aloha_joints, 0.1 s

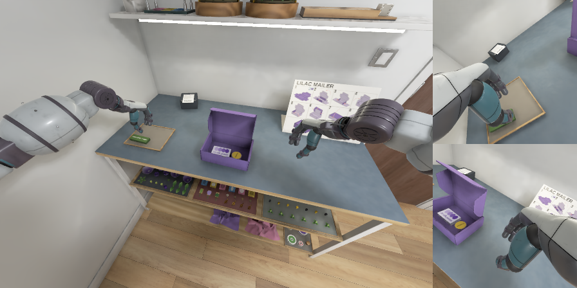R joints 85 79 -69 127 58 -57 60, 618 -315 1007, 1 20 -98, 100 -3 0, 50, tips 21 23 153, 30 93 155, 6 93 155. L joints 78 56 -53 91 65 -61 12, 816 365 956, 0 0 -100, -95 30 0, 41, tips 22 -28 153, 30 -89 154, 6 -90 154. Torso joints 480. Base. Head 0 45. Camera 197 0 1446, 71 0 -71, 0 -100 0
[1.356, 0.985, -0.922, 1.597, 1.127, -1.059, 0.202, 0.34, 0.022, -0.028, 0.153, 0.030, -0.089, 0.154, 0.006, -0.090, 0.154, 1.488, 1.384, -1.205, 2.219, 1.010, -0.993, 1.053, 0.42, 0.021, 0.023, 0.153, 0.030, 0.093, 0.155, 0.006, 0.093, 0.155, 0.480, 0.000, 0.000, 0.000, 0.002, 0.784]

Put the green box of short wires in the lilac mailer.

[1.364, 0.983, -0.900, 1.477, 1.191, -1.037, 0.069, 0.37, 0.022, -0.026, 0.153, 0.030, -0.090, 0.155, 0.006, -0.091, 0.155, 1.488, 1.384, -1.205, 2.218, 1.010, -0.994, 1.052, 0.42, 0.021, 0.023, 0.153, 0.030, 0.093, 0.155, 0.006, 0.092, 0.155, 0.480, 0.000, 0.000, 0.000, 0.000, 0.784]
